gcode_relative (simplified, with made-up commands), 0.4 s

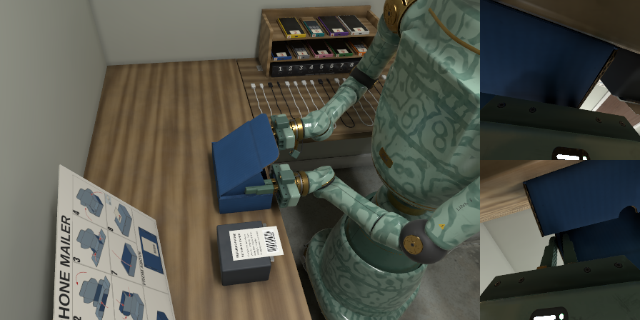R 464 -198 93, 100 -3 -9, 3 100 3, 12. L 507 -13 81, 100 1 8, -1 100 -6, 2. Base. Camera 658 535 766, -15 -68 -71, -98 19 3

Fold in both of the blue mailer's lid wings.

T1 G91 G1 X-21.9 Y-33.2 Z38.5 A-4.8 B21.4 C22.4 S23.4
T2 G91 G1 X0.0 Y0.0 Z0.0 A0.0 B0.0 C0.0 S0.4
M100 (base) 0.1 0.0 0.0
